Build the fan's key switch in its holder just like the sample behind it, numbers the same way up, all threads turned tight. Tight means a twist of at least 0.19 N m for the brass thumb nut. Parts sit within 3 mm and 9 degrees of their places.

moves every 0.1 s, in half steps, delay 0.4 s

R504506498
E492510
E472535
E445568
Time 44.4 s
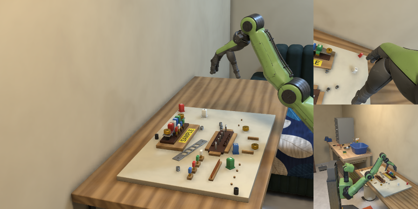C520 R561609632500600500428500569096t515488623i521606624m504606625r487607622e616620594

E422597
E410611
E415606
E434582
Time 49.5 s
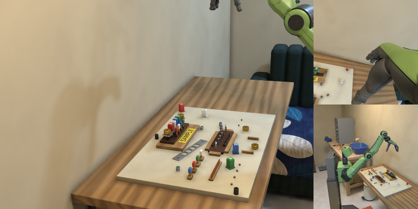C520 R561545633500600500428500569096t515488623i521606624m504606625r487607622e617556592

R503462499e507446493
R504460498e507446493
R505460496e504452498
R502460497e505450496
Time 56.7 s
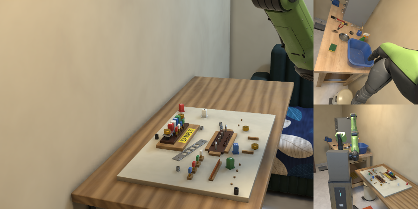C520 R521509437500600500423500436072t515488623i515605624m506544574r490540566e565521487

R506504511 B475501438
B472502431
B471502427
R504506501 B471502428
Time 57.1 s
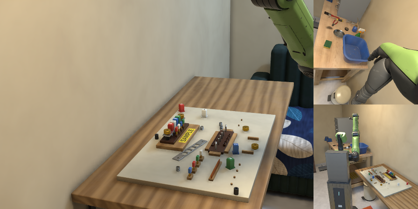C520 R518509451500600500418501443072t515488623i515605624m506544574r490540566e566521494

B472502431
B474502436
B478501446
B483501458
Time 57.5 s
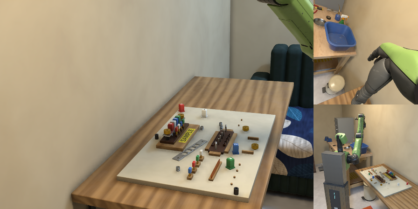C520 R519509487500600500408500461072t515488623i515605624m506544574r490540566e574521518

B489501471
R498508494 B494501485
R500508494
hold
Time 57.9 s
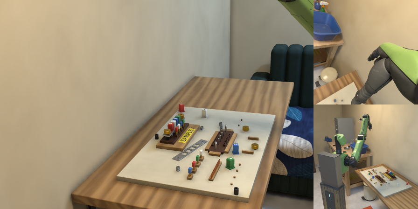C520 R526509517500600500402500478072t515488623i515605624m506544574r490540566e585521539

R502506498
hold
hold
hold
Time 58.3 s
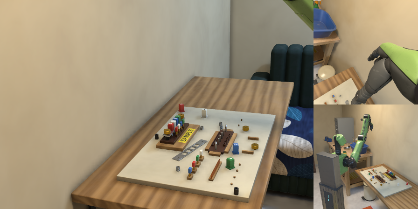C520 R527509523500600500402500482072t515488623i515605624m506544574r490540566e590521544

hold
B500500500
hold
hold
